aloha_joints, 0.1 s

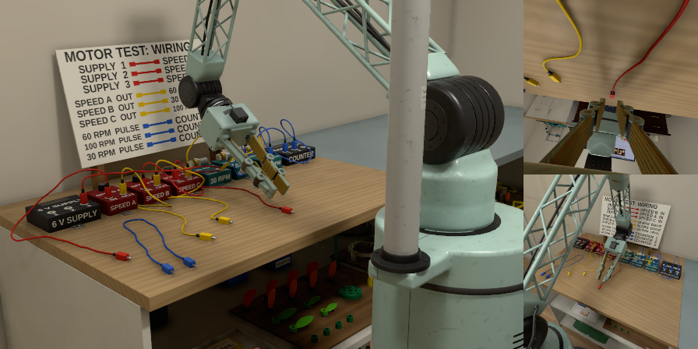R joints 3 48 110 0 77 -2, 481 -23 60, -82 4 -57, -3 -100 -2, 30. Torso joints 46. Camera -522 988 489, 69 -67 -27, -70 -71 -2
[0.051, 0.840, 1.926, 0.000, 1.335, -0.029, 0.17, 0.046]

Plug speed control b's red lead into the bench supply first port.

[0.034, 0.872, 1.910, -0.023, 1.366, -0.011, 0.17, 0.047]
